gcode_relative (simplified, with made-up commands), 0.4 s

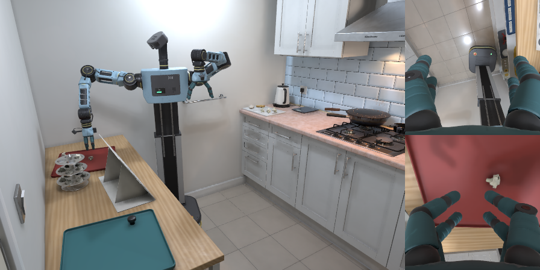R 248 -525 118, 1 0 -100, -99 -16 -1, 33, tips 18 -25 131, 19 25 131, -19 25 131, -19 -25 130. L 513 161 458, 0 0 -100, 0 -100 0, 112, tips 19 66 131, 19 -66 131, -19 -66 131, -19 66 131. Base. Camera 2021 -121 760, -93 18 -33, 20 98 -3

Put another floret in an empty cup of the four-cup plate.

T1 G91 G1 X-28.0 Y-1.3 Z-22.9 A0.0 B0.0 C1.5 S33.0
